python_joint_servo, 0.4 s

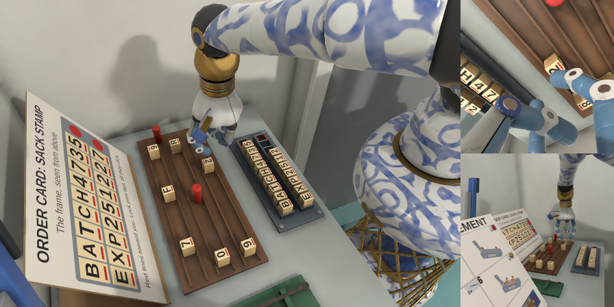R joints -25 56 -76 109 59 67 -1, 450 -197 87, 0 -1 -100, 31 -95 1, 36, tips 0 29 102, 21 12 146, -21 12 147. Torso joints 551. Base. Camera 627 233 568, -29 -62 -73, -91 42 1
arm.servo_j([-0.442, 0.969, -1.319, 1.901, 1.034, 1.178, -0.015])
arm.gripper.move(0.036)
arm.move_thumb(0.000, 0.029, 0.102)
arm.move_index(0.021, 0.012, 0.146)
arm.move_middle(-0.021, 0.012, 0.147)
torso.move(0.551)
base.move(0.000, 0.000, 0.000)

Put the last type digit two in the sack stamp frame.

arm.servo_j([-0.425, 1.049, -1.319, 1.855, 1.109, 1.211, 0.322])
arm.gripper.move(0.035)
arm.move_thumb(0.000, 0.028, 0.102)
arm.move_index(0.022, 0.012, 0.146)
arm.move_middle(-0.021, 0.011, 0.147)
